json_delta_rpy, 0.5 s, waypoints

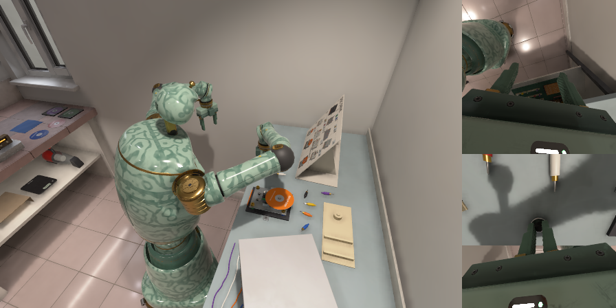R 533 -28 23, 0 0 -100, -53 -85 0, 13. L 392 313 133, 1 0 -100, 97 24 1, 72. Base. Camera -6 -783 857, 33 70 -63, 88 -47 -5

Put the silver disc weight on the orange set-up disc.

{"right": {"position": {"x": -1.5, "y": -5.6, "z": 34.2}, "rotation": {"roll": 0.1, "pitch": -0.1, "yaw": 0.0}, "grip": 0.08}, "left": {"position": {"x": -0.1, "y": 0.1, "z": 0.0}}}
